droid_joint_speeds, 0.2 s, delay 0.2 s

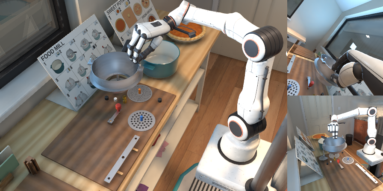R joints 31 1 104 41 103 -137, 563 -1 249, 30 49 -82, 42 71 57, 0, tips 22 59 175, 34 78 178, 8 78 178, -14 61 79, -31 59 72. Torso joints 368. Camera 67 851 999, 34 -63 -70, -88 -47 -1

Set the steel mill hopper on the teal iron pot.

[0.47, 0.14, -0.20, -0.17, 0.35, -0.22, 1.00, 0.000, 0.000, 0.000, 0.000, 0.000, 0.000, 0.000, 0.000, 0.000, 0.000, 0.000, 0.000, 0.000, 0.000, 0.000, 0.000]
